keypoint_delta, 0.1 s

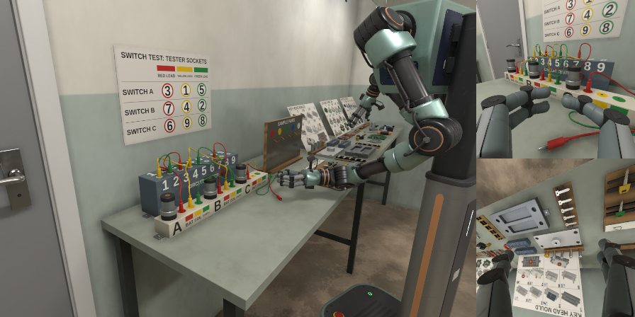R 630 197 1422, -11 89 43, -78 19 -59, 126, tips 0 -75 146, 12 74 147, -12 74 147. L 141 332 923, -100 1 4, 4 4 100, 15, tips 0 16 129, 12 -15 130, -12 -16 131. Base. Camera 420, 0 28 96, 100 -1 0

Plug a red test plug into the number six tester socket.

R499500499501499501501500501i500500500m500500500 L498501492503504514499505523t500500500i500500500m500500500 B500500500
